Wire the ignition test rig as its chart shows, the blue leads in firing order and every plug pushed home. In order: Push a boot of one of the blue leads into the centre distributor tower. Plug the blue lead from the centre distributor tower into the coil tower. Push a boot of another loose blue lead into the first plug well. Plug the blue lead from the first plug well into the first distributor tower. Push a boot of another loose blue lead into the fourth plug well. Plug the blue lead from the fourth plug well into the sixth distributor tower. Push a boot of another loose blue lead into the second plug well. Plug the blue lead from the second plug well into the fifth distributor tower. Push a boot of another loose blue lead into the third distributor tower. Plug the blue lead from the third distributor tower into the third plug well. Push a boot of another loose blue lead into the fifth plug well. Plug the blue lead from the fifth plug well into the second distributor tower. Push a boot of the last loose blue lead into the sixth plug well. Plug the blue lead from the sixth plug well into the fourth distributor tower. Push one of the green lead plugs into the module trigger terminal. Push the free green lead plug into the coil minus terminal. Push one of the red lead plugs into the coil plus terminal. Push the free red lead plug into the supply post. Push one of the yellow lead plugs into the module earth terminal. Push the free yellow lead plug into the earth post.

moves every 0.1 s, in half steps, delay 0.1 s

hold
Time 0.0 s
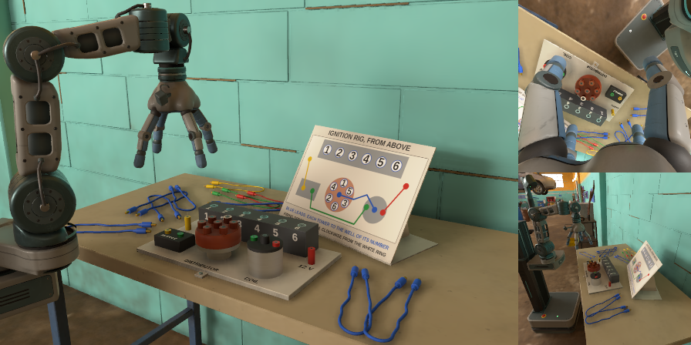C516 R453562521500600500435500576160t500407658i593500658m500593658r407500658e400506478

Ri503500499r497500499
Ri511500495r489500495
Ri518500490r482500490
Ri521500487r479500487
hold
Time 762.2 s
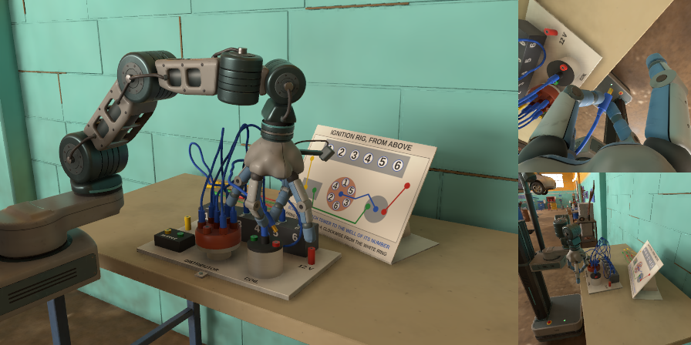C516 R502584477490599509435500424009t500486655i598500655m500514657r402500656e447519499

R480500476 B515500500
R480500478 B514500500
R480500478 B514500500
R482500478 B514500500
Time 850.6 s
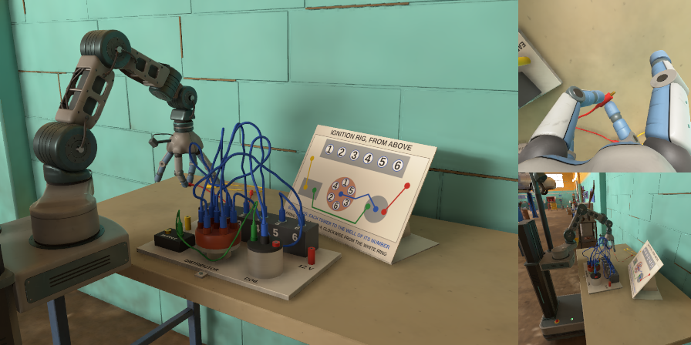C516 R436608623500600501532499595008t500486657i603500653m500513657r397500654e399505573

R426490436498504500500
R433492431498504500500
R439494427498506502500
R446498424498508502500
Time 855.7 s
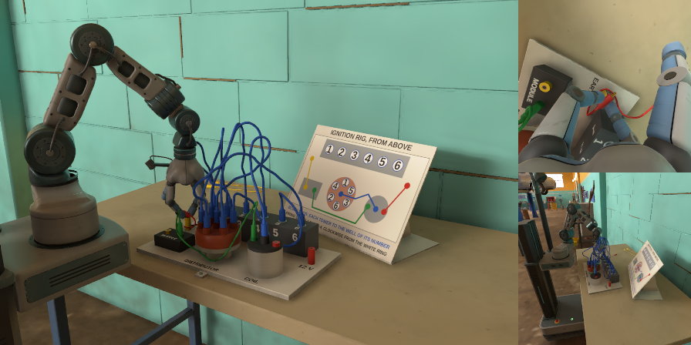C516 R446618581496600506576500565007t500487657i614500646m500513657r387500647e400504556

R489500513i493500505r507500505
R489500513i493500505r507500504
R491504511i493500504r504500502
R493508509i492500504
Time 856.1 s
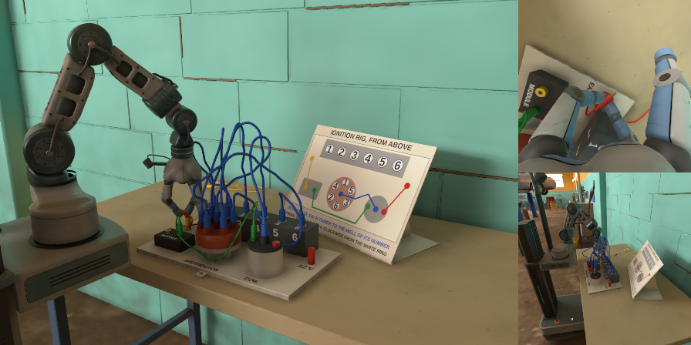C516 R443618583496600505576500565007t500487657i607500651m500513657r395500653e399504557

R495512506m500486492r503500501
R498516502i494500503r504500502
R502516498
R504516496r505500502
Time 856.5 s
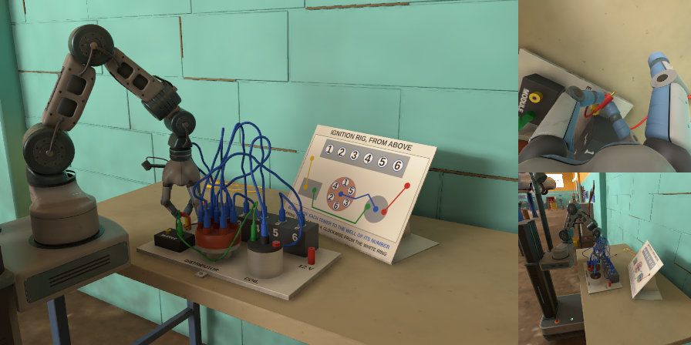C516 R442621584496600505576500565007t500486657i599500655m500513657r399500654e400505558

R507516495
R507514493
hold
hold
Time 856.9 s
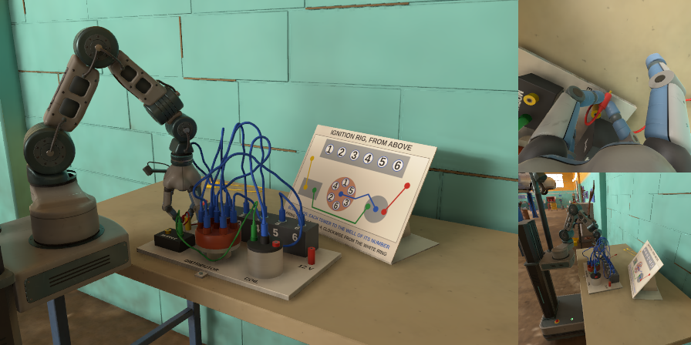C516 R443624583496600505576500565007t500486657i597500656m500512657r403500656e403506558

hold
hold
hold
hold
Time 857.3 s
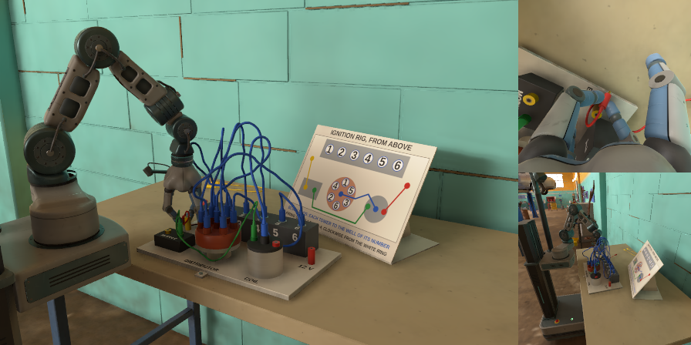C516 R443624583496600506576500565007t500486657i597500656m500512657r403500656e402506558

hold
R493488505t500510496m500485492
R483474510498500500500t500510495m500484491
R469458511496502498500t500511495
R457446510492504495500
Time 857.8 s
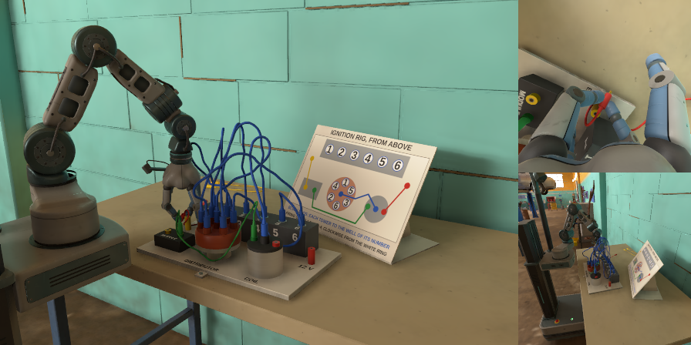C516 R441620584496600505576500565007t500486657i597500656m500512657r403500656e397503557

R453438509493506493500
R454434515492510495500
R465432530496520498500
R481432550502532498500
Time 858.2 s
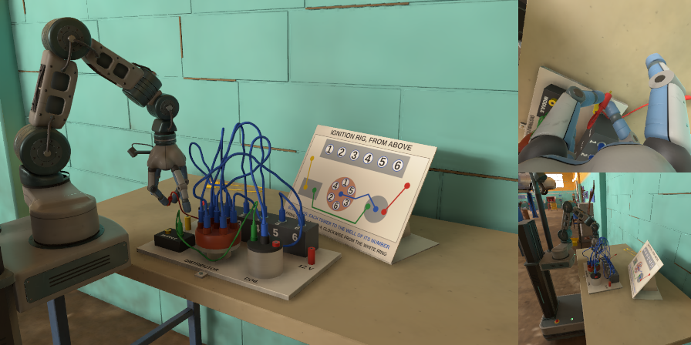C516 R432606587501600500580499560007t500487657i597500656m500513657r403500656e382499553

R497436570508544501500
R510438581514552503500
R517438584515554506500
R521436583517552506500
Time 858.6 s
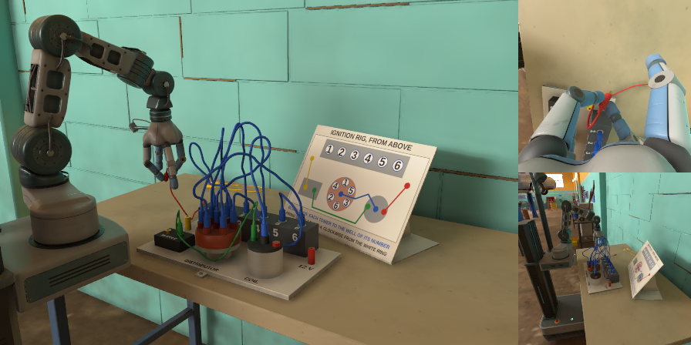C516 R431593602501600506595497530007t500487657i597500656m500513657r403500656e382499554

R526430575520548502500
R531424568522544500500
R536416558524538499500
R541412551527532495500
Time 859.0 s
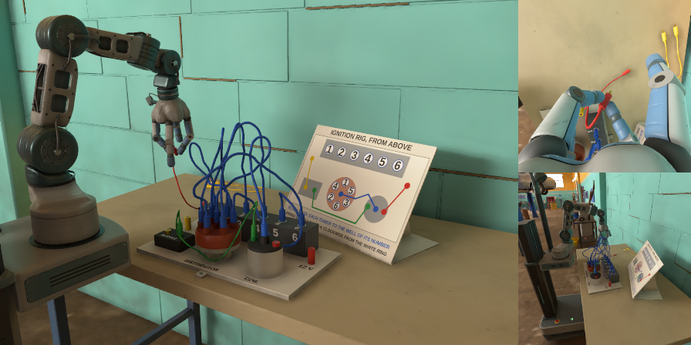C516 R437577618504598519600496495007t500487657i597500656m500513657r403500656e385499555

R543410547527528493500
R542410545529526493500
R544410541529526495500
R544410537529526495500
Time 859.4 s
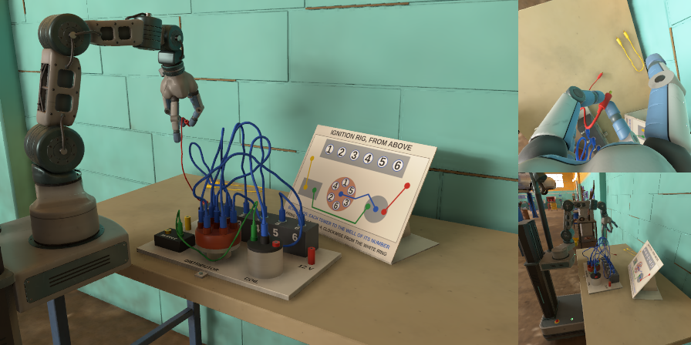C516 R446557628515592536596495473007t500487657i597500656m500513657r403500656e386498555

R547412529529524495500
R550412519527522493500
R554416506527522491500
R555422496525520491500
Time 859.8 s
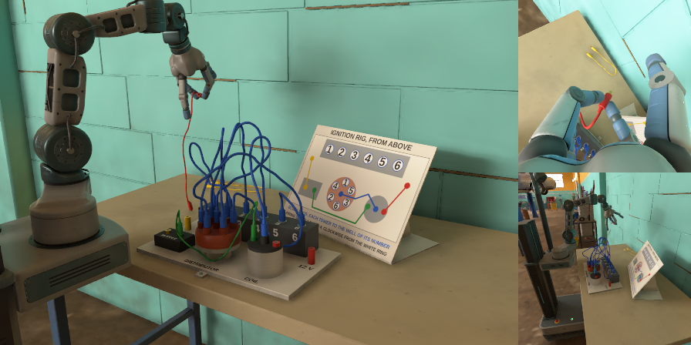C516 R456538634527583549589498455007t500487657i597500656m500513657r403500656e389498554

R554428484523518490500
R553434477519516490500
R542450480515512492500
R528466487511506495500
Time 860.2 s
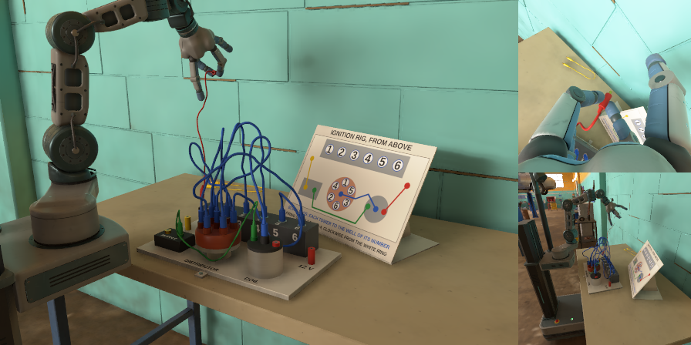C516 R468523631539572557583500444007t500487657i597500656m500513657r403500656e390497552

R515484494
R506494497502502498500
hold
hold
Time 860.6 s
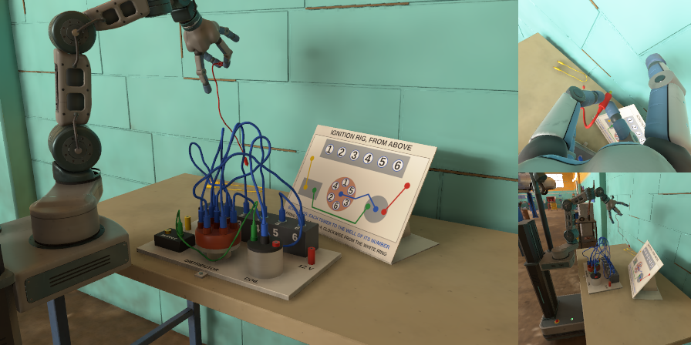C516 R471520630542569559582500442007t500487657i597500656m500513657r403500656e391497552

hold
hold
hold
hold
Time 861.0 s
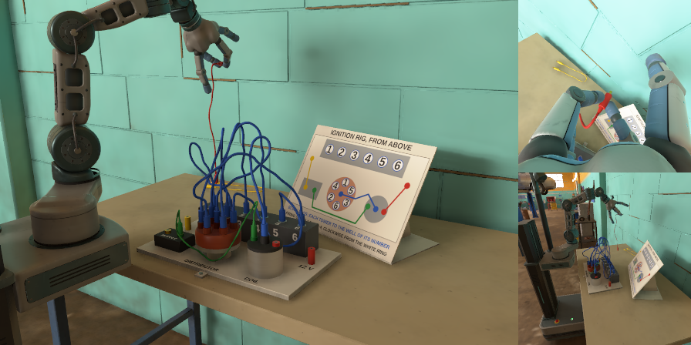C516 R470520630542569559582500442007t500487657i597500656m500513657r403500656e390497552

hold
hold
hold
hold
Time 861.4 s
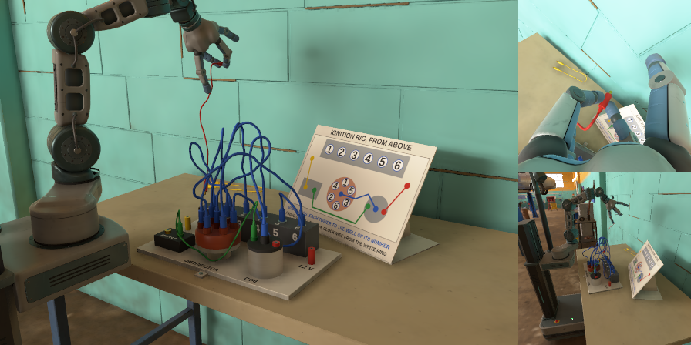C516 R470520630542569559582500442007t500487657i597500656m500513657r403500656e390497552

hold
hold
hold
hold
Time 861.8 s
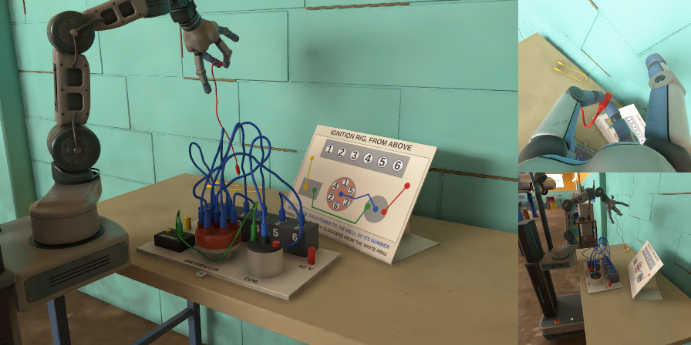C516 R470520630542569559582500442007t500487657i597500656m500513657r403500656e390497552

hold
hold
hold
hold
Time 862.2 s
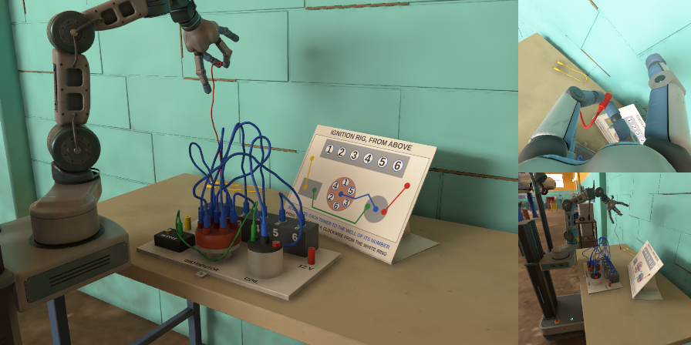C516 R470520630542569559582500442007t500487657i597500656m500513657r403500656e390497552

hold
hold
hold
hold
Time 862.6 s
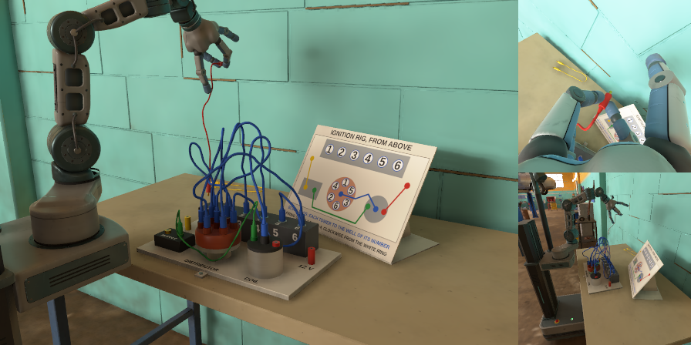C516 R470520630542569559582500442007t500487657i597500656m500513657r403500656e390497552

hold
hold
hold
hold
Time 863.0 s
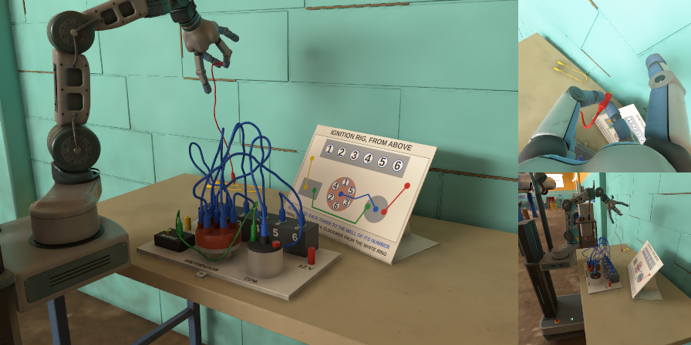C516 R470520630542569559582500442007t500487657i597500656m500513657r403500656e390497552

hold
hold
hold
hold
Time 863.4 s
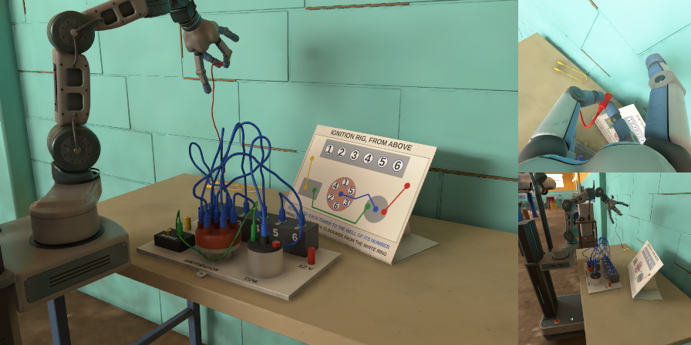C516 R470520630542569559582500442007t500487657i597500656m500513657r403500656e390497552

hold
hold
hold
hold
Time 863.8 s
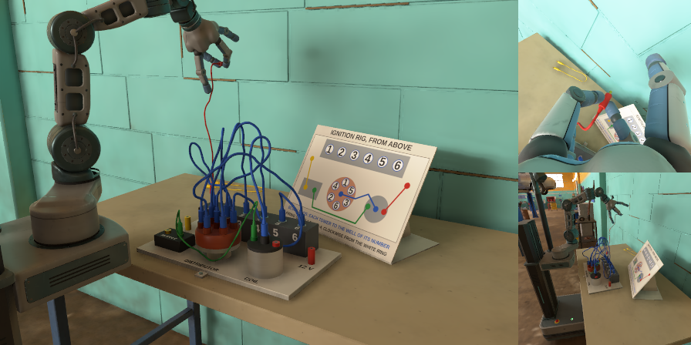C516 R470520630542569559582500442007t500487657i597500656m500513657r403500656e390497552

hold
hold
hold
hold
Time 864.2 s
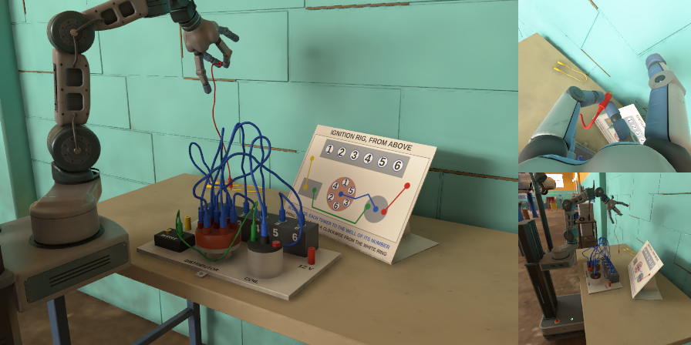C516 R470520630542569559582500442007t500487657i597500656m500513657r403500656e390497552

hold
hold
hold
hold
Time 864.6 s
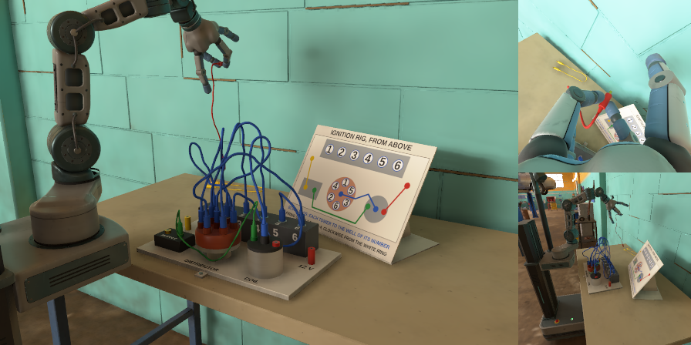C516 R470520630542569559582500442007t500487657i597500656m500513657r403500656e390497552

hold
hold
hold
hold
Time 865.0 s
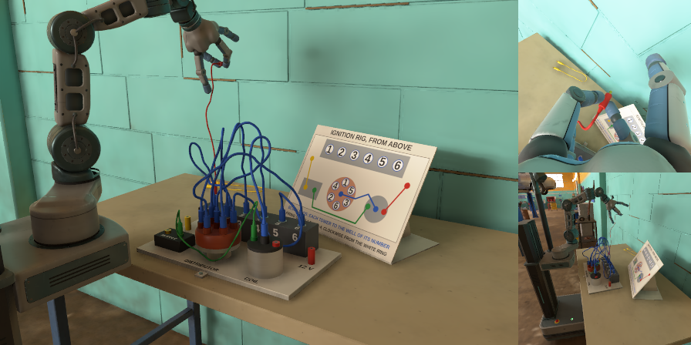C516 R470520630542569559582500442007t500487657i597500656m500513657r403500656e390497552

hold
hold
hold
hold
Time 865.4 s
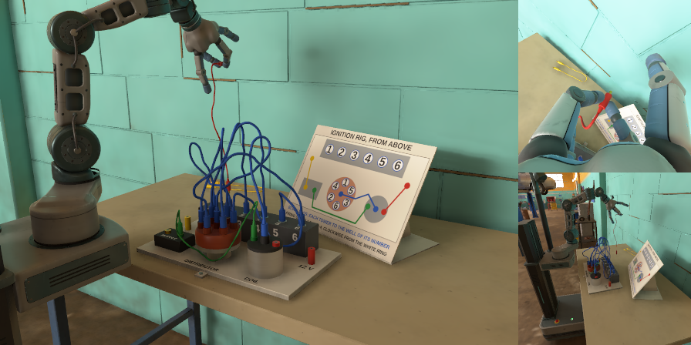C516 R470520630542569559582500442007t500487657i597500656m500513657r403500656e390497552

hold
hold
hold
hold
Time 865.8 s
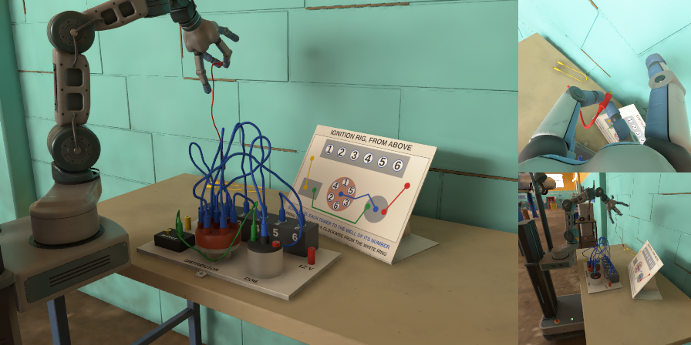C516 R470520630542569559582500442007t500487657i597500656m500513657r403500656e390497552

hold
hold
hold
hold
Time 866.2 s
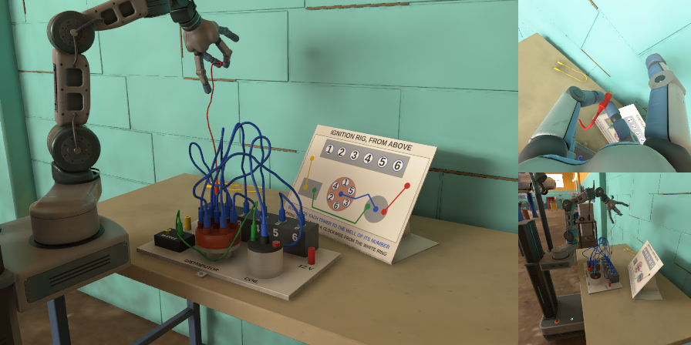C516 R470520630542569559582500442007t500487657i597500656m500513657r403500656e390497552

hold
hold
hold
hold
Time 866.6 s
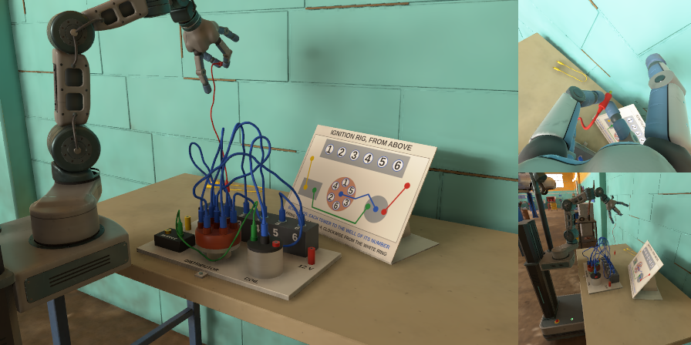C516 R470520630542569559582500442007t500487657i597500656m500513657r403500656e390497552

hold
hold
hold
hold
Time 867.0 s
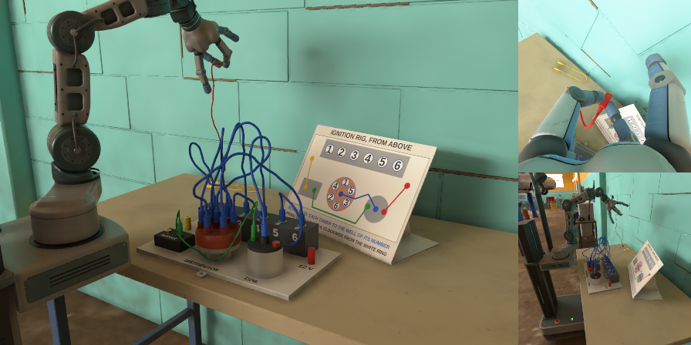C516 R470520630542569559582500442007t500487657i597500656m500513657r403500656e390497552

hold
hold
hold
hold
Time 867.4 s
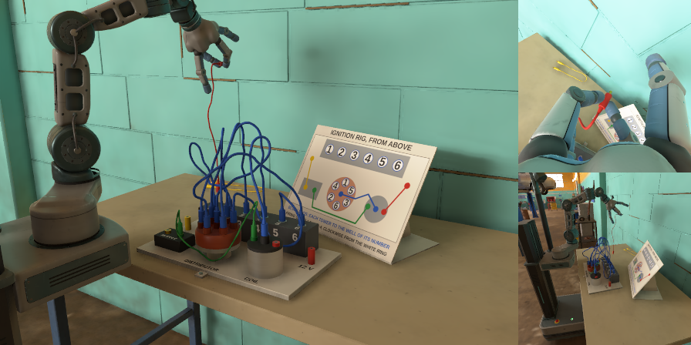C516 R470520630542569559582500442007t500487657i597500656m500513657r403500656e390497552

hold
hold
hold
hold
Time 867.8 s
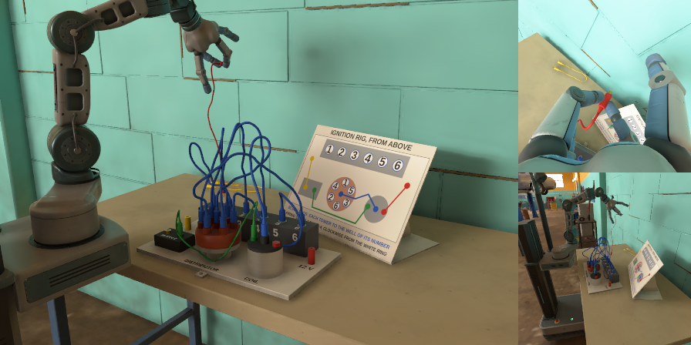C516 R470520630542569559582500442007t500487657i597500656m500513657r403500656e390497552

hold
hold
hold
hold
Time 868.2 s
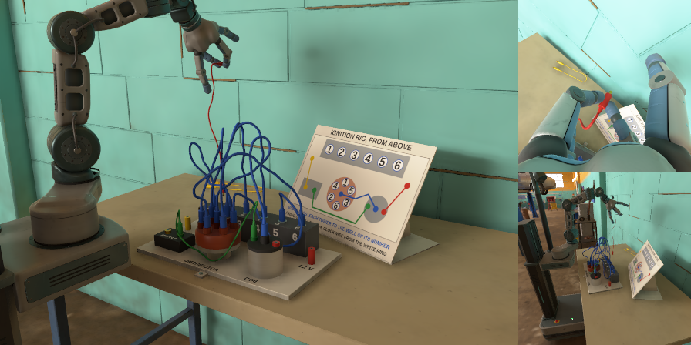C516 R470520630542569559582500442007t500487657i597500656m500513657r403500656e390497552

hold
hold
hold
hold
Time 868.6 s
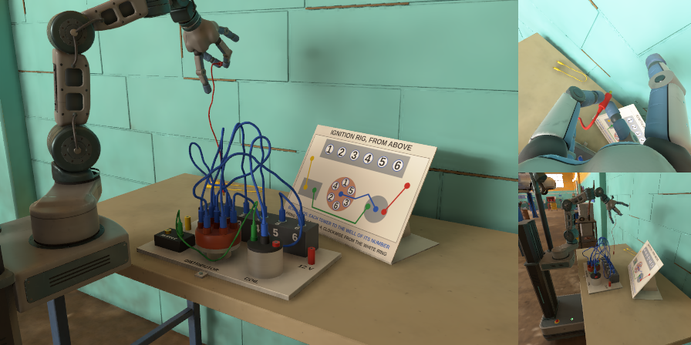C516 R470520630542569559582500442007t500487657i597500656m500513657r403500656e390497552

hold
hold
hold
hold
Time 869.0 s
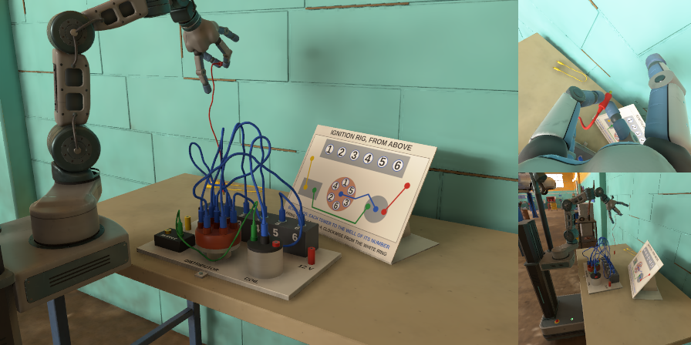C516 R470520630542569559582500442007t500487657i597500656m500513657r403500656e390497552

hold
hold
hold
hold
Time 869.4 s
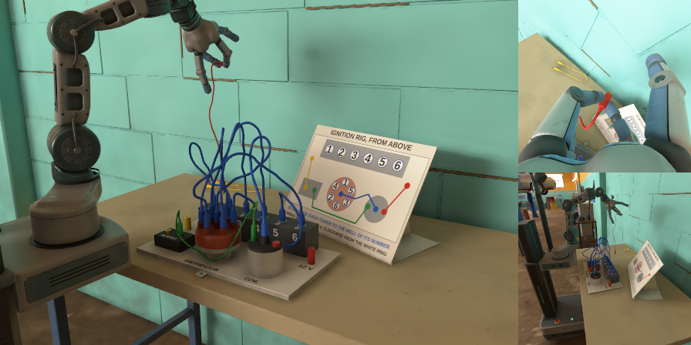C516 R470520630542569559582500442007t500487657i597500656m500513657r403500656e390497552

hold
hold
R515500492500502500500
R532500481500506500500
